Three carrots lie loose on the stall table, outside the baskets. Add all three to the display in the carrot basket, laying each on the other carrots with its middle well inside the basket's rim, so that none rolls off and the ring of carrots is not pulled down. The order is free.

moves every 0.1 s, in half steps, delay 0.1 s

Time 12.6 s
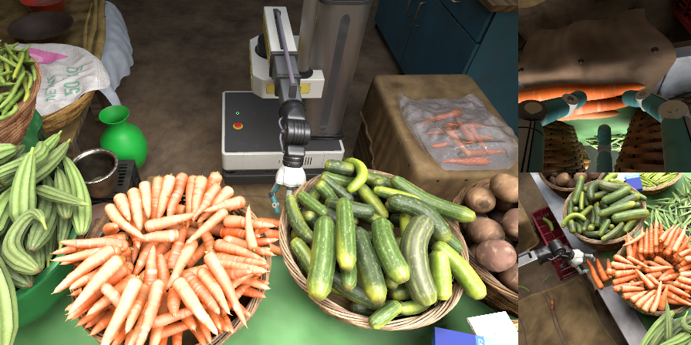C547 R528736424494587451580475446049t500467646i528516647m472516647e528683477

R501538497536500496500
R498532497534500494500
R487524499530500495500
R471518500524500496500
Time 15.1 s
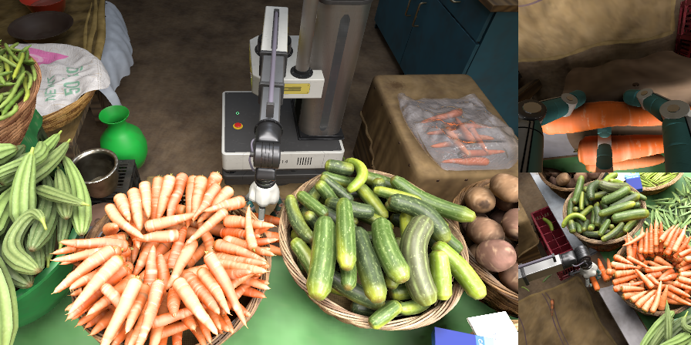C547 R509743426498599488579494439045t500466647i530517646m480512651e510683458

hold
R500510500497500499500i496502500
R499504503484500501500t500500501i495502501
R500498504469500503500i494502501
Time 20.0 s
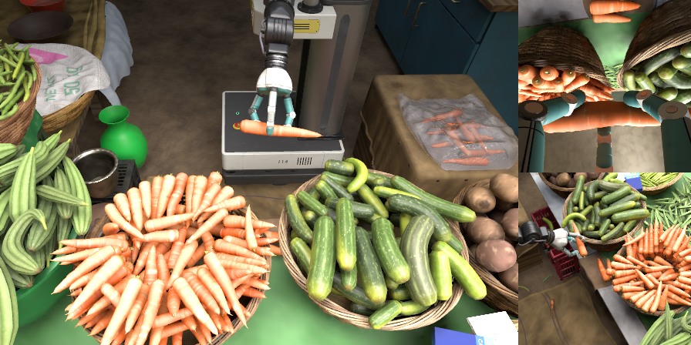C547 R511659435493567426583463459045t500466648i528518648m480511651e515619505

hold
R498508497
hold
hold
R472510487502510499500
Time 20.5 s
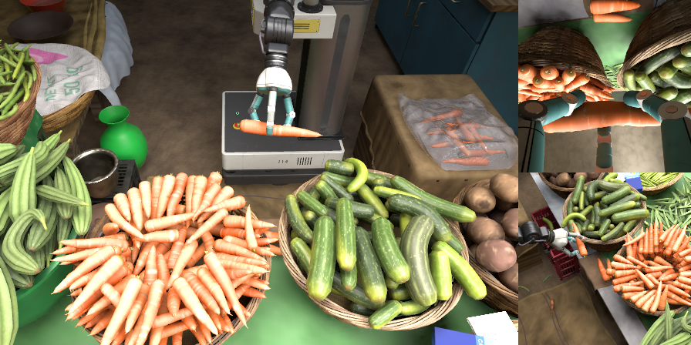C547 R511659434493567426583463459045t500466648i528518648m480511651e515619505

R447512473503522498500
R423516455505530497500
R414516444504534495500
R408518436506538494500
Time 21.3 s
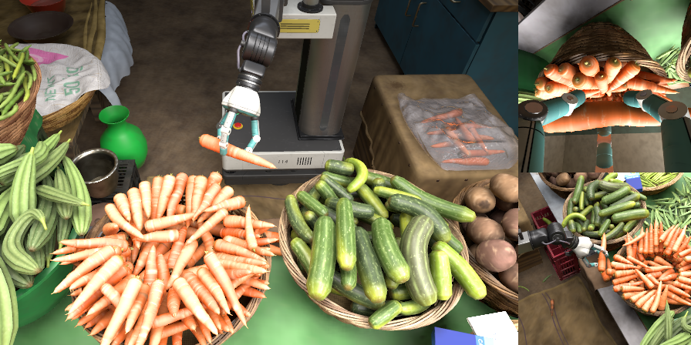C547 R482663414468573439556463426045t500466648i528518648m480511651e501619474

R422524427507538493500
R428524430508538490500
R430526433508538490500
R434526438508538490500
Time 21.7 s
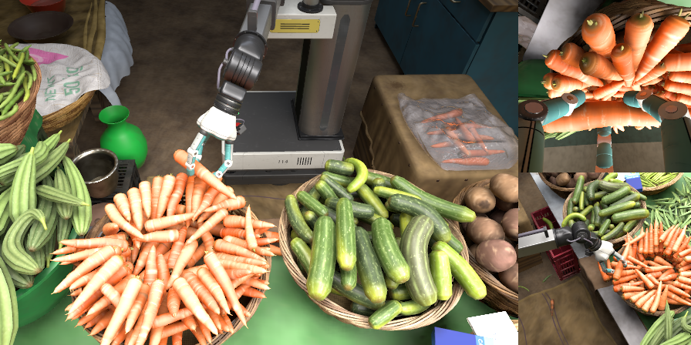C547 R466666400459578453531464412045t500466648i528518648m480511651e492619451

R439528442508538487500
R444530450507536486500
R448530457509536485500
R457532466510534482500
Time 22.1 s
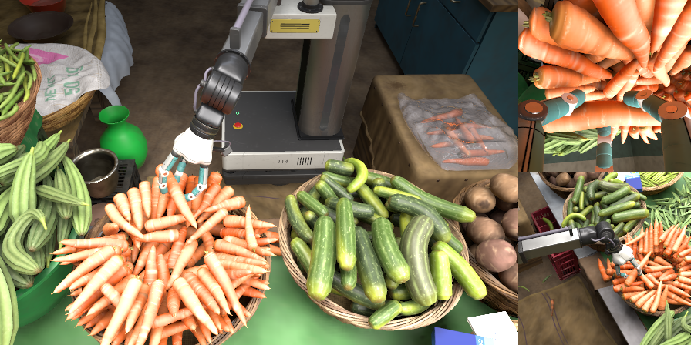C547 R453670390456584469504468405045t500466648i528518648m480511651e482619431

R464534471510532479500
R471536481513528475500
R476536489513526472500
R482534498512522471500
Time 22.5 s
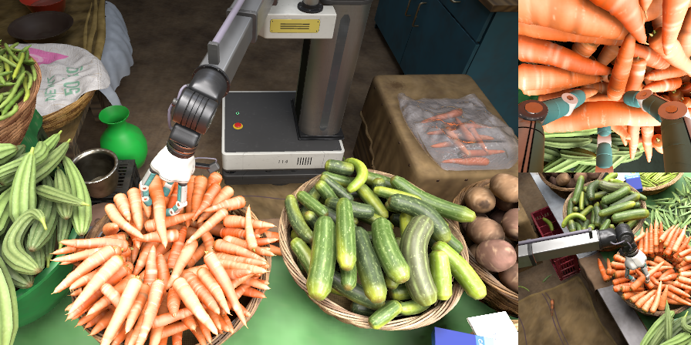C547 R447675386465593485479477405045t500466648i528518648m480511651e471619418

R488530503511516469500
R489528505510510467500
R492524503507506467500
R494518499505502478500
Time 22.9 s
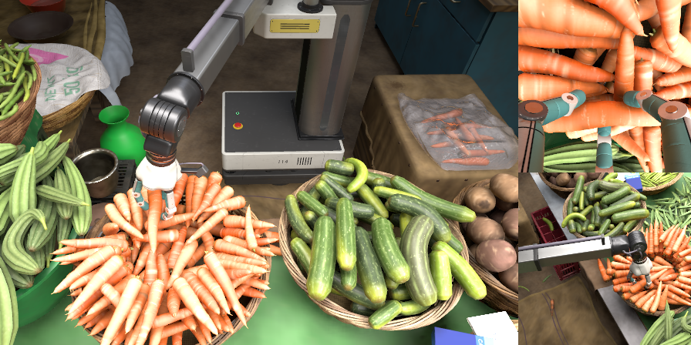C547 R445678387485599495465490407045t500466648i528518648m480511651e458619413

hold
R501514497
hold
R497514499
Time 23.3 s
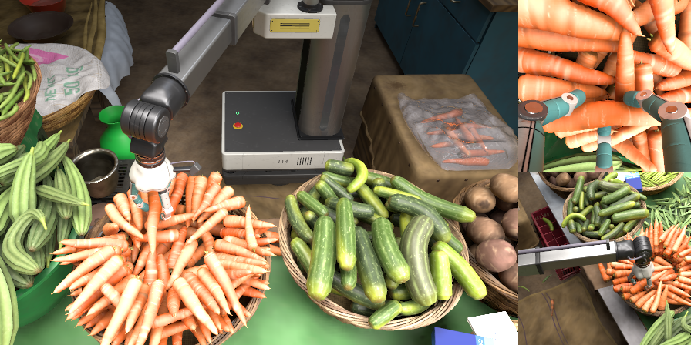C547 R445679387492600497464494407045t500466648i528518648m480511651e455619413

hold
R497514499
R499518498
hold
R499518498
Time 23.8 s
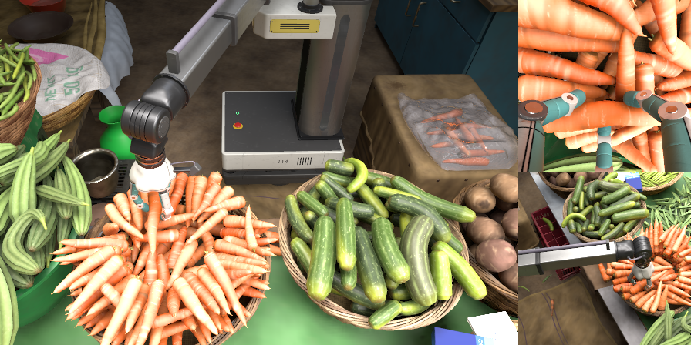C547 R445679387492600497464494407045t500466648i528518648m480511651e455620413

R499514498
Rt500501498i502498498
Rt500501497i505498498
Ri506498498
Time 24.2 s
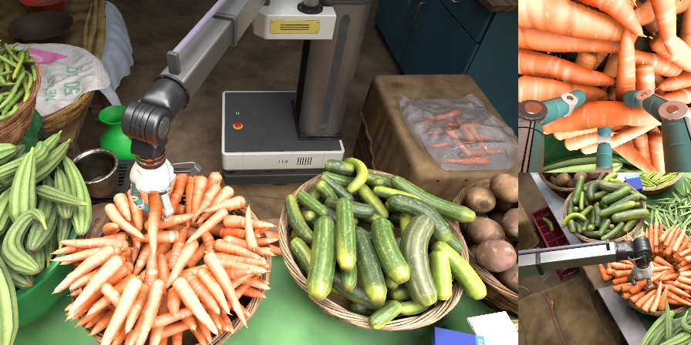C547 R445679387492600497464494407045t500466646i531516646m481511651e455620413

Rt500502498
Rt500501500i500501500m502499500
Rt500500501i497501501m498500500
Rt500499501i497501501
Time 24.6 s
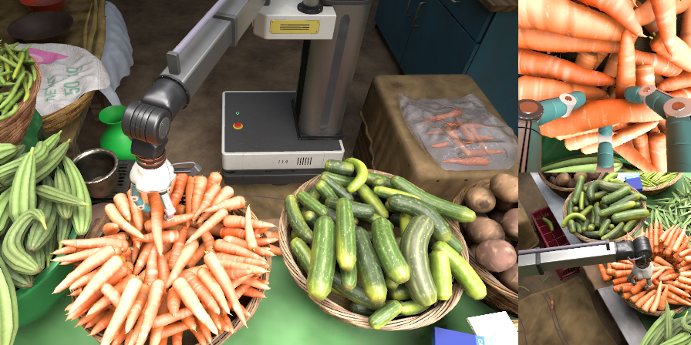C547 R445679387491600497464494407046t500466645i533515646m482512651e455620413

Rt500499501i499501501m498500500
Rt500498500m499500500
Rt500498500i501501500m499501500
Rt500495500i504503500m496502499
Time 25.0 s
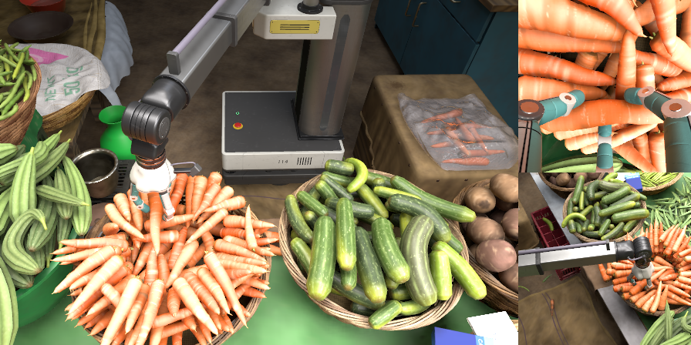C547 R445679387491600497464494407049t500464646i532516647m479512651e455620413

Rt500496500
Ri502502500m499500498
Rt500500501i499501500m500499498
R500512500498500508500i498500500m500500497
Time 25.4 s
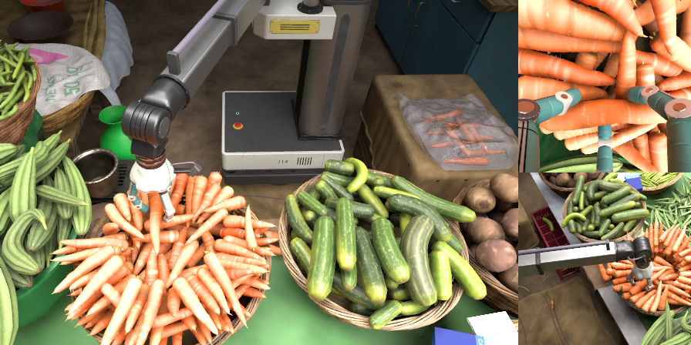C547 R445679387491600497464494407055t500460646i535519647m477513649e455620413

R502508503495498522500t500502501i497500500m497502498
R507502510492492532500t500502500m495503498
R510498515490488533500
R512494523489482531500t500502500i498499500m495503500
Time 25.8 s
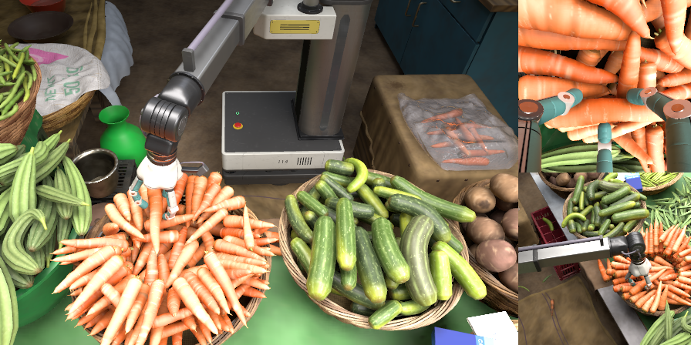C547 R446677388474596491471483406055t500462647i533519647m474515647e466620418

R522492526490478528500t500502500i498499500m496503500
R530490531487474525500t500503500i498499500m497502500
R536492534488472522500t500502500
R546492537489468519500t500501500
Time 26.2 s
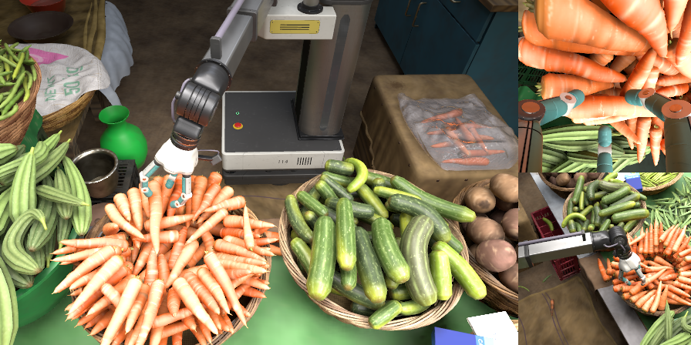C547 R451673394460589477491472405054t500465647i531518647m470517647e479620433

R554492539489468517500
R562492541490466514500
R568492542490466514500
R570492543490466514500
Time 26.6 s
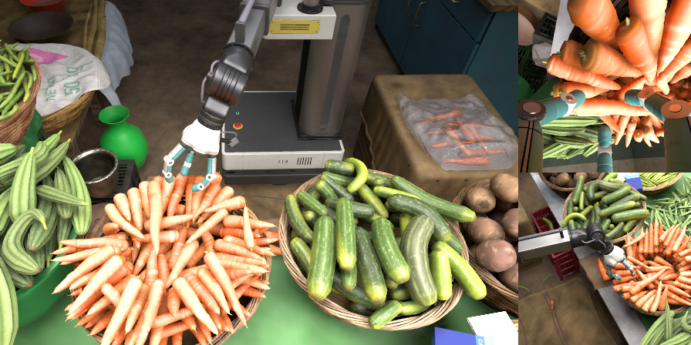C547 R463669403458582461517465408054t500465647i531518647m470518647e491620451

R575492542490466511500
R579494542490464511500
R583494544492464510500
R584492545492464510500
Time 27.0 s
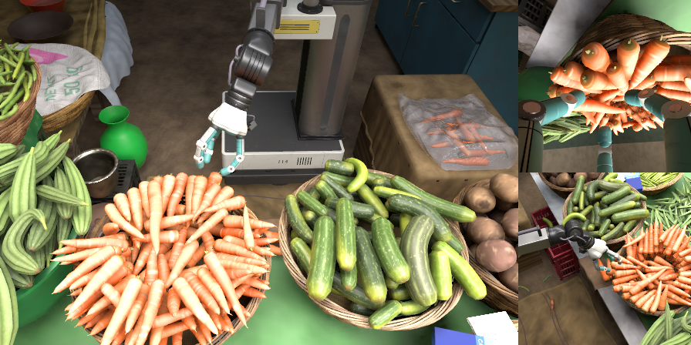C547 R480665411463575446542462418054t500465647i531518647m470518647e504620469

R584492545492466510500
R584494545492464510500
R584494548494464509500
R579496549493464507500
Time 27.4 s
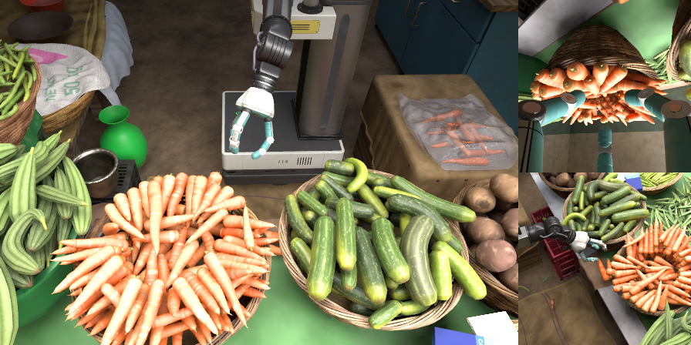C547 R498662421472570434564462433054t500465647i531518647m470518647e514620487

R578498550494462506500
R570502550496462505500
R560506552499462503500
R541508540500470500500
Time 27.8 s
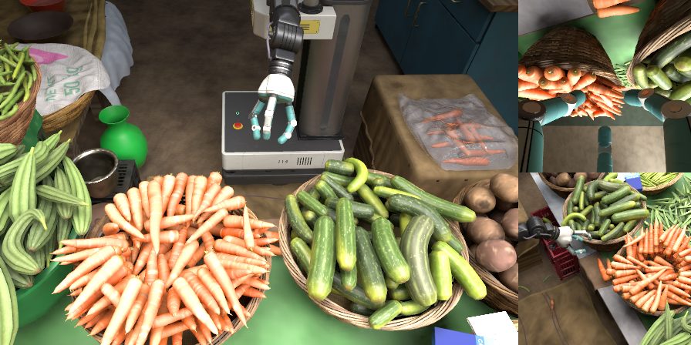C547 R513660431488567427580463453054t500465647i531518647m470518647e519620502

R517508520500484500500
hold
hold
hold
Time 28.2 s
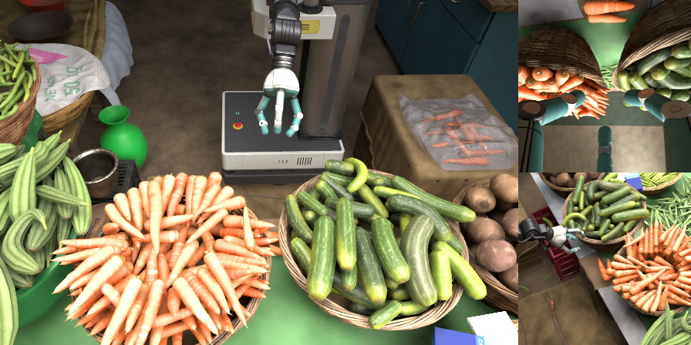C547 R516660434493567426583463459054t500465647i531518647m470518647e518620505

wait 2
R499514498
R499522498e508514505
R499532498e508524505
R497540499e508532505
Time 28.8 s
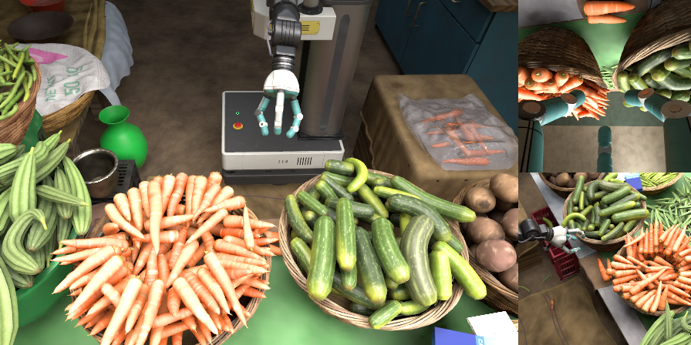C547 R516662434493567426583463459054t500465647i531518647m470518647e518622505

R497550499e508540502
R496560498e507546500
R498568497e508548497
R499566498e508548497
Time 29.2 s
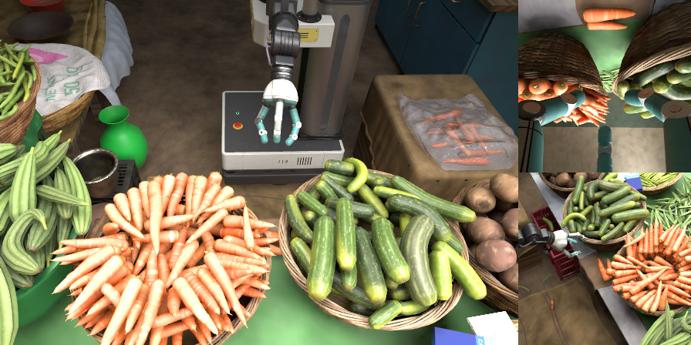C547 R516671434493567426583463459054t500465647i531518647m470518647e518631504

R499564498e508546502
R499564498e508546502
R499562498e508546502
R499562498e508546505
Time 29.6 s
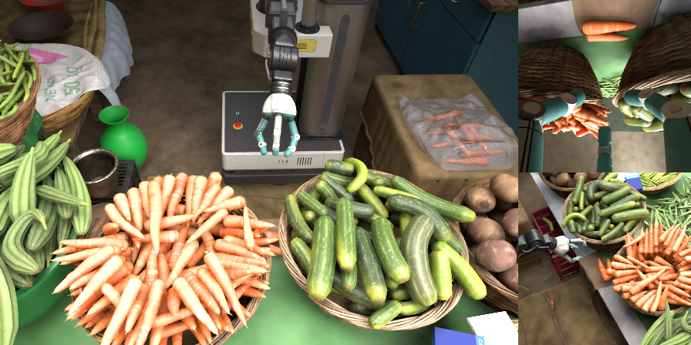C547 R516681434493568427583464458054t500465647i531518647m470518647e518641504

R499560498e508546505
R499560498e507546503
R499564498e508546502
R497564499e507546500
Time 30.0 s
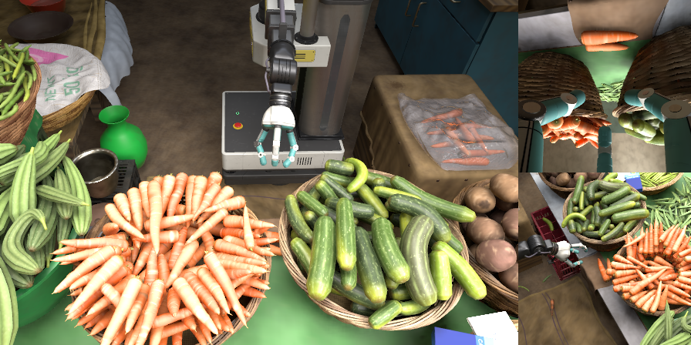C547 R516691434493568427583463458054t500465647i531518647m470518647e519651504

R499564498e506546501
R497562499e507546503
R499560498e507546503
R499562498e507546503
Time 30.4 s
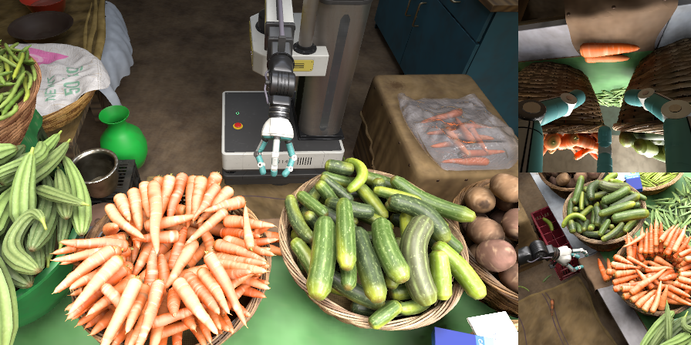C547 R516701434493568427583463458054t500465647i531518647m470518647e518661504

R499562498e508546502
R499564498e507546500
R499562498e506546501
R499560498e507546503
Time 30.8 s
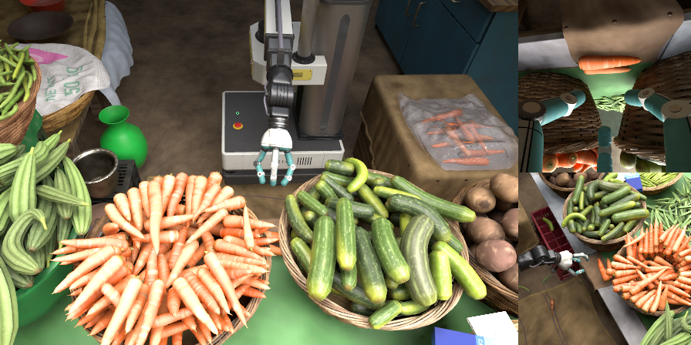C547 R516711434493568427583464458054t500465647i531518647m470518647e519671504

R497560499e507546503
R497556499e506546506
R499548498e507546507
R499538498e507534507
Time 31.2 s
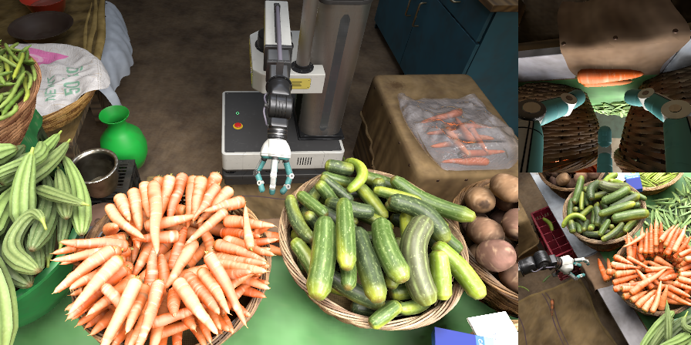C547 R516721434493567426583463459054t500465647i531518647m470518647e519681505

R499524498e507518503
hold
R499508498
hold
hold
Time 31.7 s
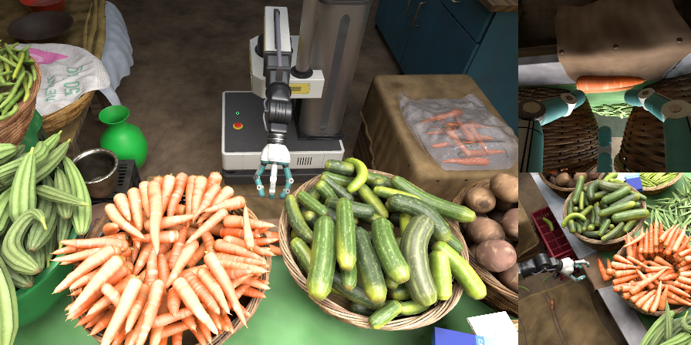C547 R516724434493567426583463459054t500465647i531518647m470518647e519683505

R511508476i499499500
R524508449
R535516422504498500500
R540528415513498499500
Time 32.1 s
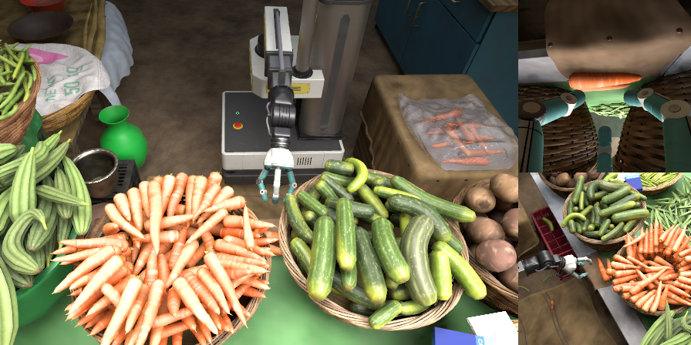C547 R520724426493568427583463459053t500465647i530517647m470518647e522683496

R537544421524498496500
R530554435534500497500
R518556455537500498500
R512552471538500497500
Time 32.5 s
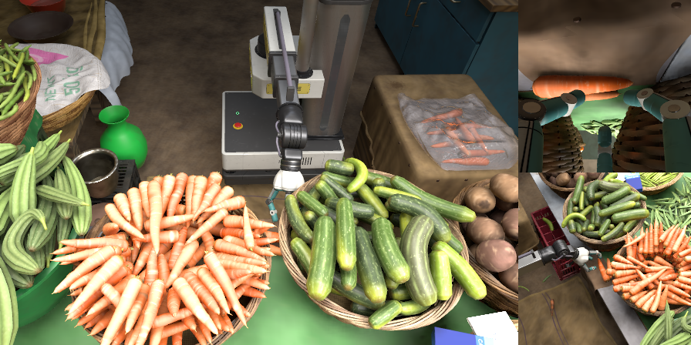C547 R527733412495581442583471452053t500465647i530517647m470518647e527683473

R506548484540498496500
R502544489540498496500
R502540492538500497500
R497534495538500497500
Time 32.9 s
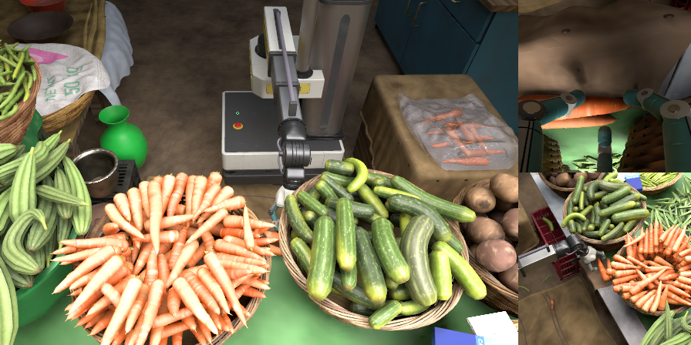C547 R528740411497594466583483447053t500465647i530517647m470518647e527684457

R483526499534500497500
R465518501529500498500
R450518499521500499500
R443516501516500499500
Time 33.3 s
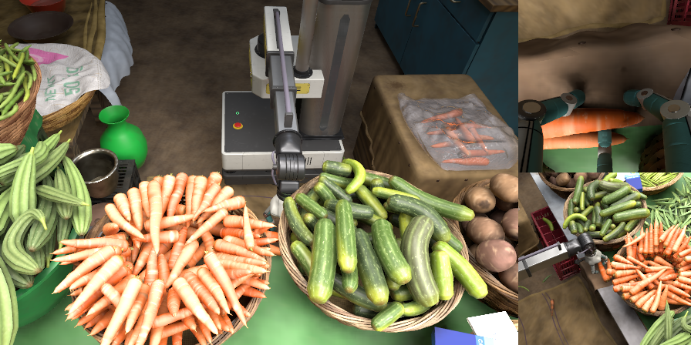C547 R522743411499599486583493444053t500465647i530517647m470518647e521684445

R448512508
R458510506504500500500
R473510503
hold
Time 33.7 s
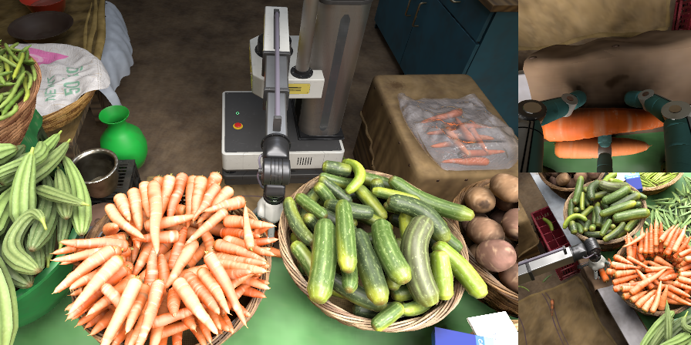C547 R514744413500600491583495444053t500466646i530518646m470518647e514683444

hold
hold
Rt500497500i502500500m506496500
Rt500495500i503500500m504497501
Rt500494500i504500500m504497501
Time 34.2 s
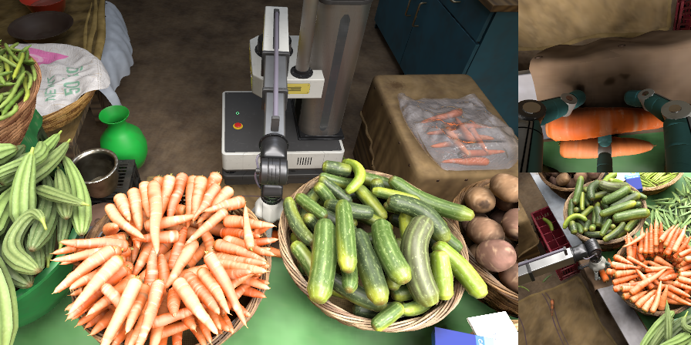C547 R514744413500600491582495444053t500464646i530518646m473516647e513683444

R500510500i504500501m505497501
Ri504500501m505497501
Rt500502500i502500501
Rt500504500i501500502m505497501
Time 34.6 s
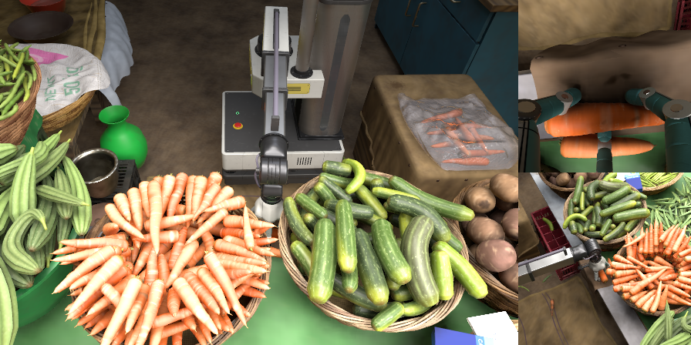C547 R514743413499600490583495444052t500460646i532518646m477513648e513683444

Ri500500502m505497501
Rt500503500
Rt500504500i500501501m505498501
Rt500505500i500501500
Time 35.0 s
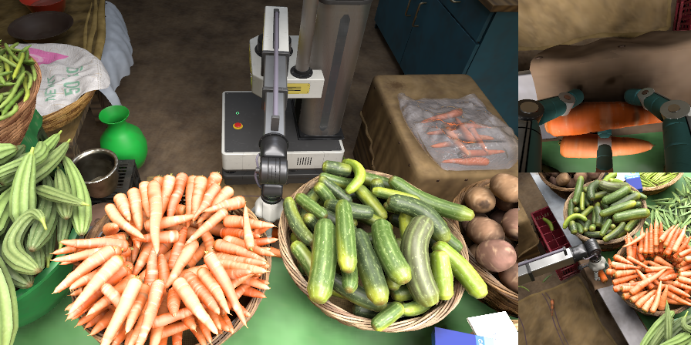C547 R514743413500600490583495444048t500464647i531517647m479512651e513683444

Ri500502500m506497500
R497512499497500502500m507496499
R499508503485500503500t500501500m506496499
R500502507473500503500
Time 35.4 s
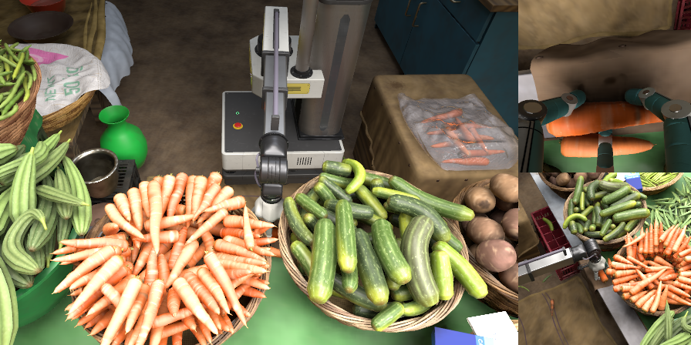C547 R514743413499599486583493444047t500466647i532518647m480513652e513684446

R500494512464500504500t500498500
R501488516462500503500t500497499
R500482522462500503500t500496498
R499476527462502503500i498501499
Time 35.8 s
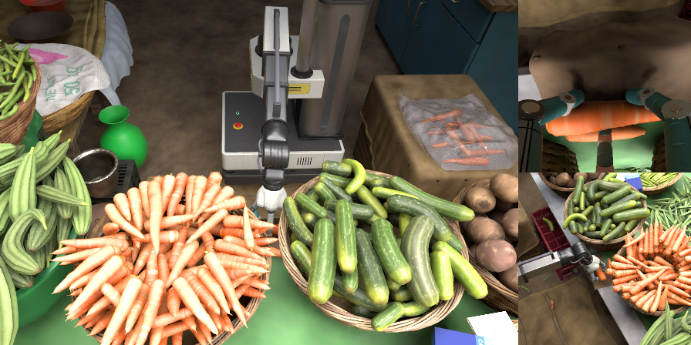C547 R514739415497593462583481447049t500463646i533518647m481511652e515683464

R500472533462502503500t500500499m505498498
R499468539462500503500t500503501m505499499
R500464548462500503500
R501462557463500502500
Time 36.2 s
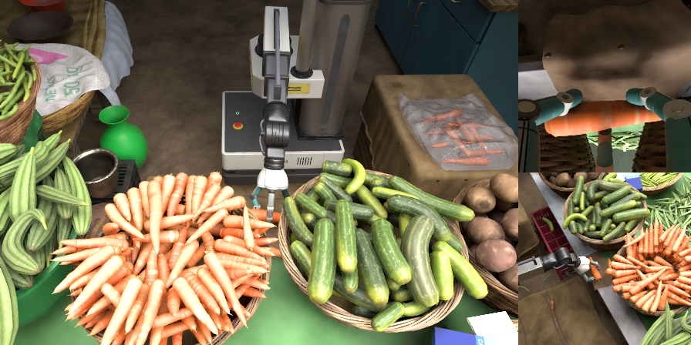C547 R514731423495579439583470453049t500463646i533519647m481512652e516683486

R503466563468502502500
R501474561475502502500
R500488540
R498502516496500500500
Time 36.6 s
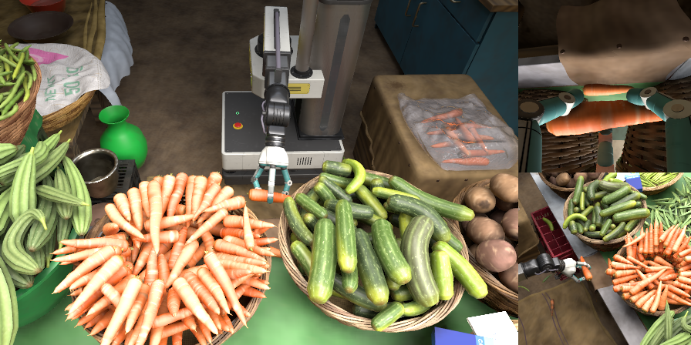C547 R514724434493567426583463459049t500463647i533519647m481512652e518683505

hold
hold
hold
hold
R499506498
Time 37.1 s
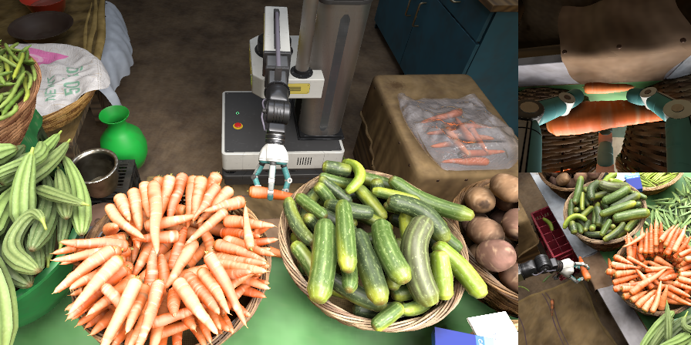C547 R514724434493567426583463459049t500463647i533519647m481512652e518683505

R499498498e505492504
R500488500e505482504
R500478500e505470504
R499470498e505462504
R497460499e506456506
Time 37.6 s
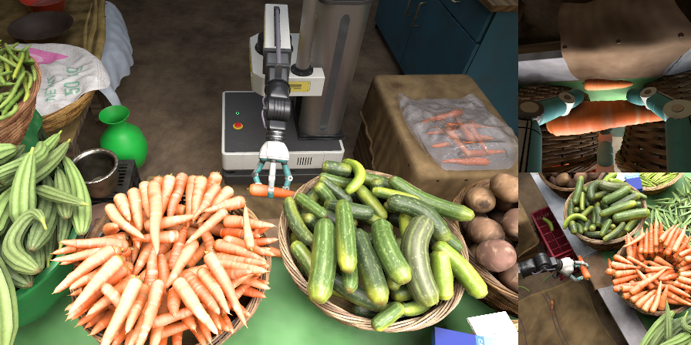C547 R515719434493567426583463459049t500463647i533519647m481512652e518678505

R497452499e505452508
R499446498e507452510
R499448498e507452507
R499452498e506454506
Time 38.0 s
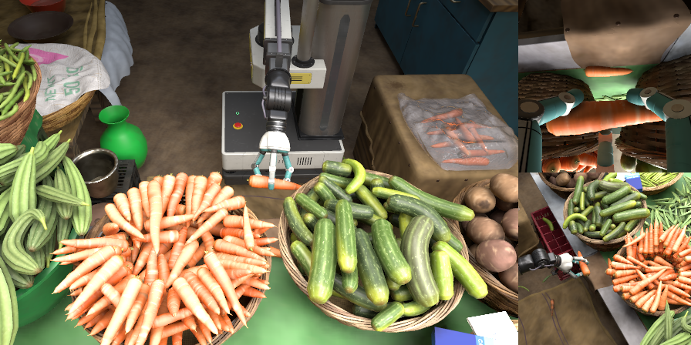C547 R514708434493565425583462459049t500463647i533519647m481512652e518668506

R499454498e506454506
R499454498e506454506
R499454498e506454506
R497454499e506454506
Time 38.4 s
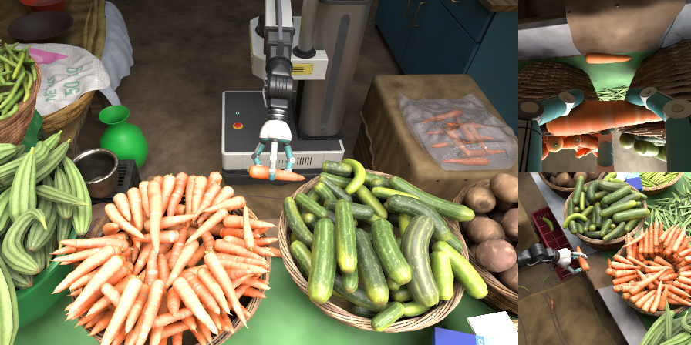C547 R515698434493565425583462459049t500463647i533519647m481512652e518658506

R497454499e506454506
R499454498e506454506
R499452498e509454506
R499452498e507454507
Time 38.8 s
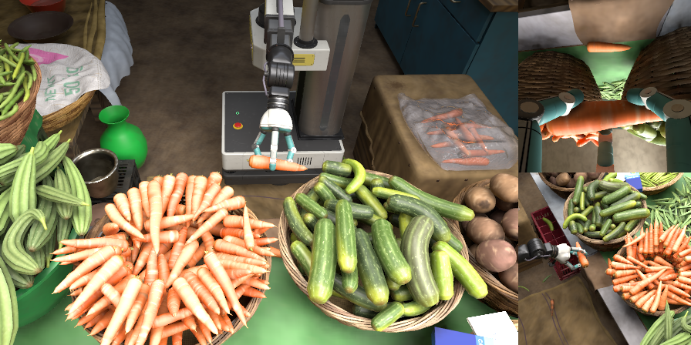C547 R514688434493565425583462459049t500463647i533519647m481512652e518648505

R497454499e506454506
R499454498e508454505
R499454498e508454505
R499452498e509454506
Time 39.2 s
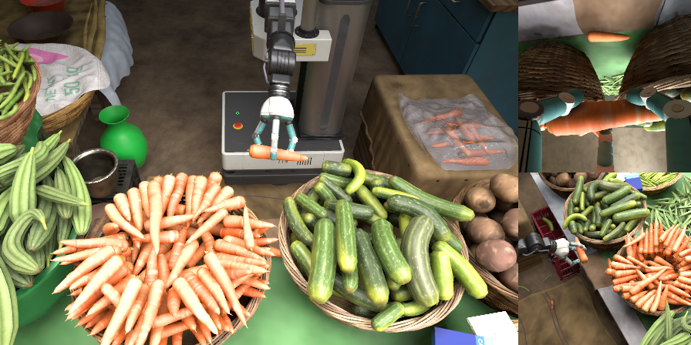C547 R515678434493565425583462459049t500463647i533519647m481512652e518638506

R497454499e507454507
R497454499e506454506
R499456498e508454505
R499462498e508454502
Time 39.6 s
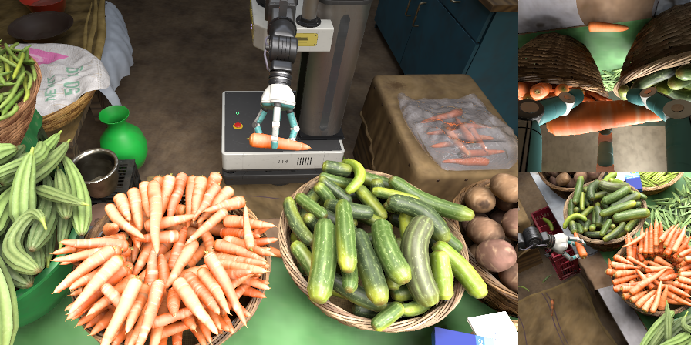C547 R514668434493565425583462459049t500463647i533519647m481512652e517628505

R499470498e507456500
R499482498e507470500
R497496499
hold
